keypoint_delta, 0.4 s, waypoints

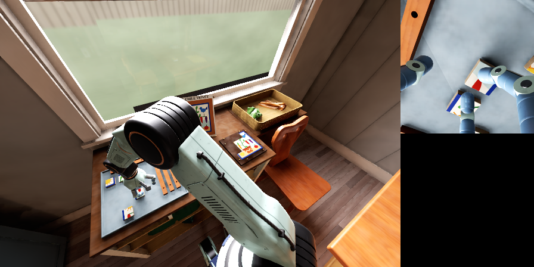R -286 666 268, 2 100 1, -89 3 -46, 50, tips 0 -53 146, 20 12 146, -20 12 147. Base. Camera 717, 0 72 69, 100 0 0

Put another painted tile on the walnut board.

R460506477491502495499498499t500500500i500500500m500500500 B500500500
